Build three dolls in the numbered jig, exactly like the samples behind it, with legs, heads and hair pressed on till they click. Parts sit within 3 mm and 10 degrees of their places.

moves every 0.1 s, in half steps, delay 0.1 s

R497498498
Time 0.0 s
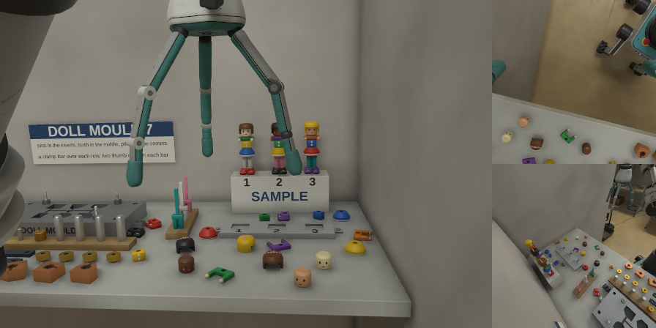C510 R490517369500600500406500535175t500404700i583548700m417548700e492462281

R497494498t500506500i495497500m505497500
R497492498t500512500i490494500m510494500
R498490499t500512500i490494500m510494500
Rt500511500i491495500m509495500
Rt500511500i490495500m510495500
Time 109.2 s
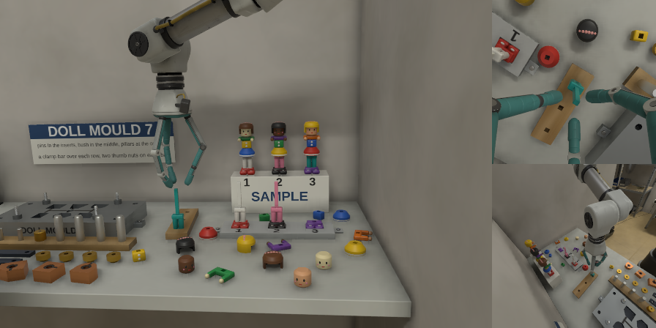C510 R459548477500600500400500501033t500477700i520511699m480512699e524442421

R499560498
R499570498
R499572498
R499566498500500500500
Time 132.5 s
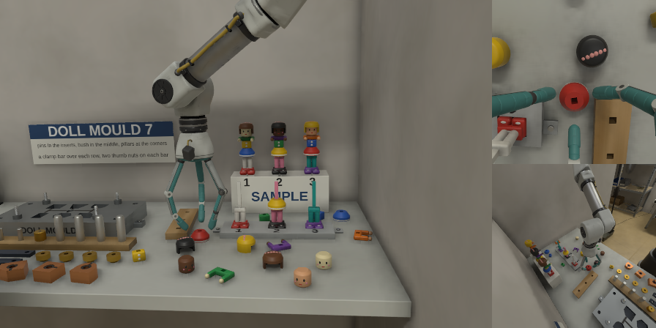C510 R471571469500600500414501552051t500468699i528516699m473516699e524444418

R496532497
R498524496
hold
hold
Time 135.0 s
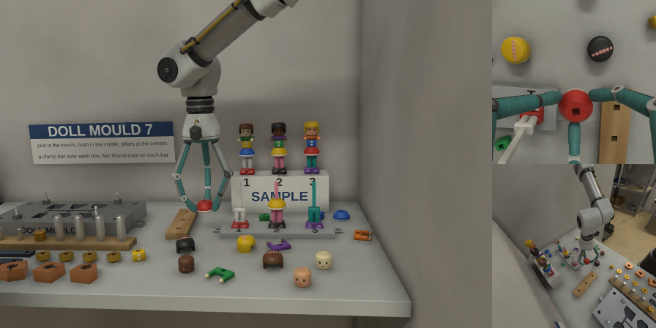C510 R479555469500600500414500552037t500477699i523513699m478513699e529433410

R624406510500504500500
R640426514500510500500
R649446513500516500500e511452443
R653464513500520500500
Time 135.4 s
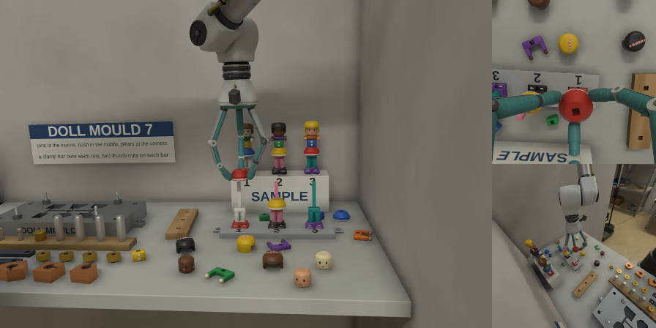C510 R501542472500600500417500555037t500477699i523513699m478513699e532420399

R655482512500524500500
R650500511499524498500
R636516511499524498500
R603530508501520497500
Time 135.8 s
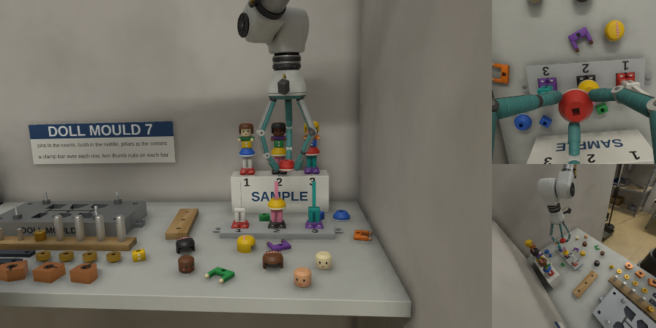C510 R527541474500600499425500566037t500477699i523513699m478513699e532418396

R568536505501516497500
R534526500
hold
hold
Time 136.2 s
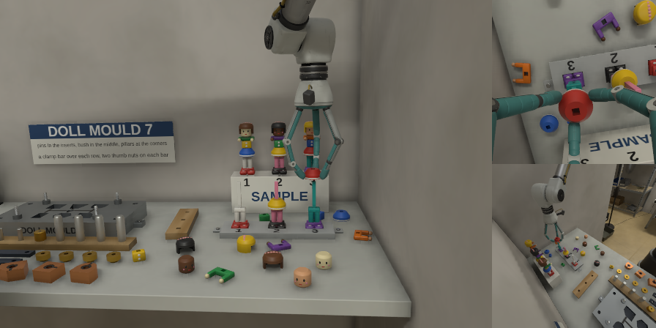C510 R536546475500600500430501571037t500477699i523513699m478513699e532420398

hold
Ri490496498
hold
hold
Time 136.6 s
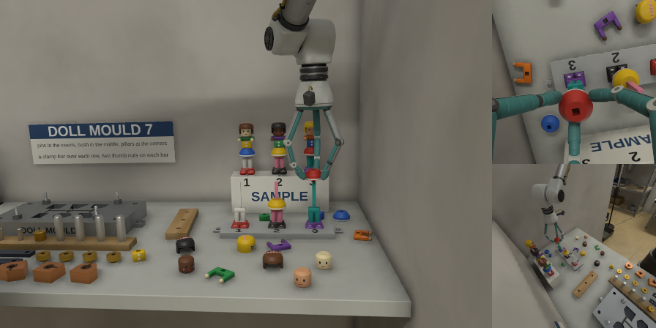C510 R536546475501600500430501571037t500477699i522514699m477513699e532420398

hold
R497498499501500502500
R496498500
hold
R496496497
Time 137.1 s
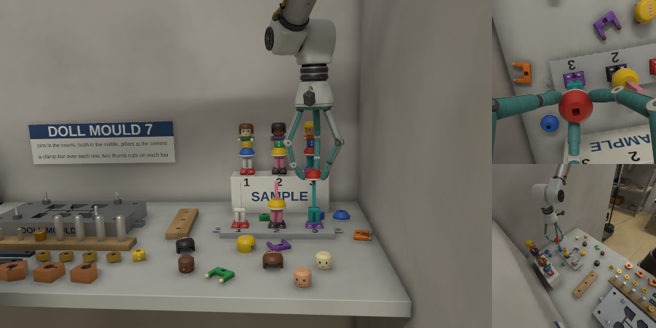C510 R536546475500600500430500571037t500477699i522514699m477513699e532420398

hold
R498496496
hold
R498500496i491494497m509495497
R500504496501500502500
R502508495
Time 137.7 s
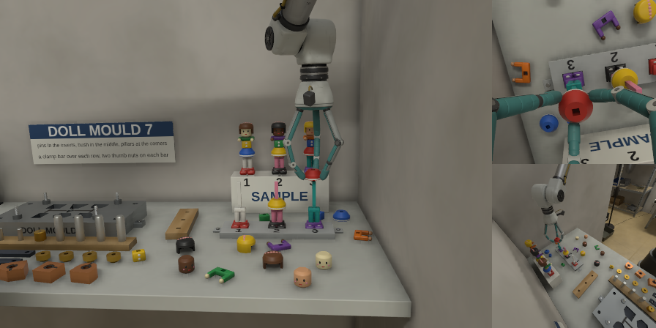C510 R536546475500600500430500571037t500477699i522513699m477513699e532420398

R502510495
R500516496
R498522496
R498534496
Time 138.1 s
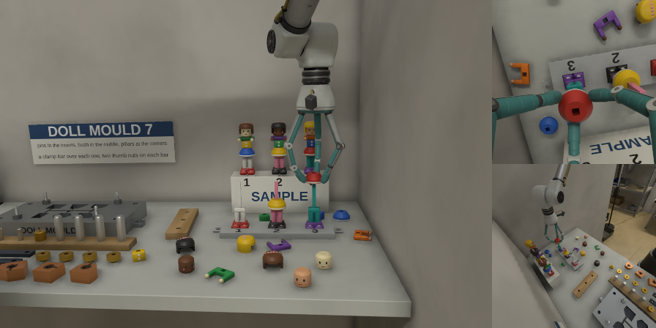C510 R536549475499600500430499571037t500477699i522513699m477513699e532421399

R498548496
R498556496
R497554499
R496544497
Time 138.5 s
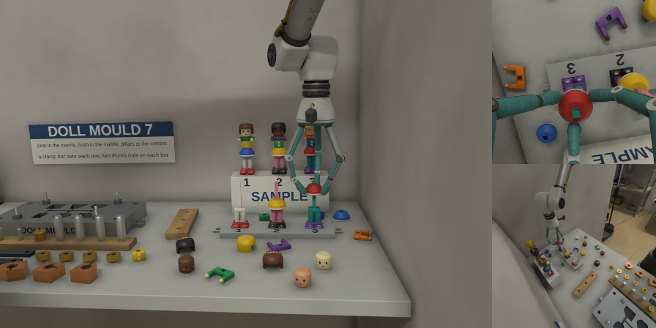C510 R536557475499600500430499571037t500477699i522513699m477513699e531425403

R498532496
R498518496t500503500i495498499m505498499
Rt500499500i500500501m500500501
Ri501500500m499500500
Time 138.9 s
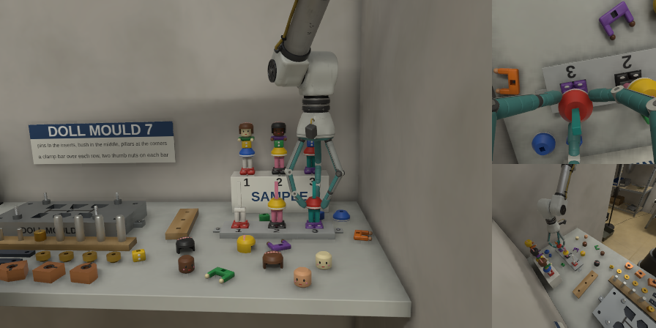C510 R536563475499600500430499571038t500477699i523513699m477513699e531428405

Rt500498500i501501500m499501500
Rt500498500i502501499m498501499
Rt500497500i502501500m498501500
Rt500495500i503501500m497501500
Ri502501500m499501500
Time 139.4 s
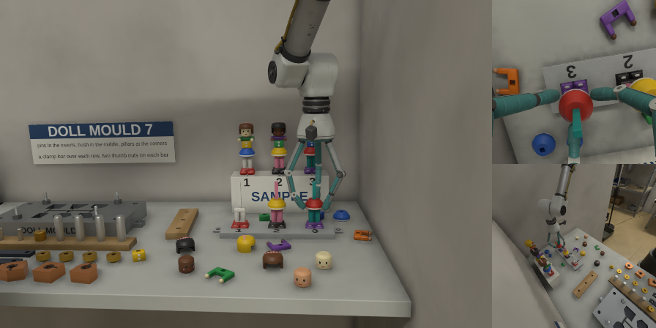C510 R536563475499600500430499571046t500472699i526515699m474515699e531428405

Rt500497500
hold
Rm499500500
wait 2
R496476497t500494500i505503500m495503500
R497452499500502500500t500488500i510506500m490506500
R501416502500512500500t500488500i510506500m490506500
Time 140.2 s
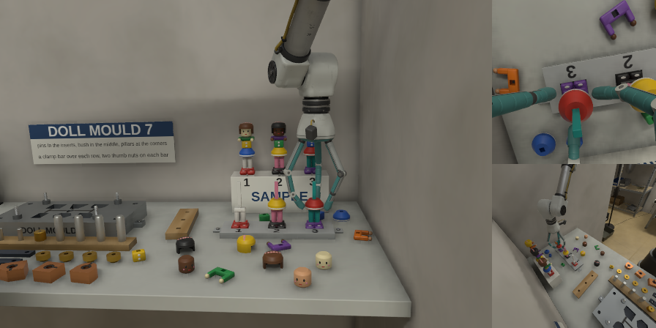C510 R536563475499600500430499571052t500468699i528516699m472516699e531427405

R507398510500524500500t500493500
R531412538500544500500
R553448567499558498500
R568504589499550498500
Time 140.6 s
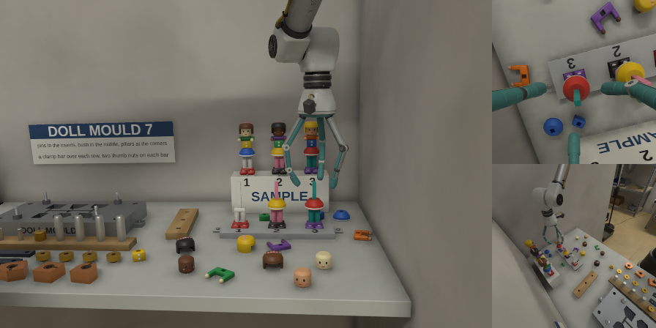C510 R538548477499600501439499579075t500456699i538522699m462522699e532422400

R571550590499532498500
R558584574500514500500
R542596550e455588595
R522588525
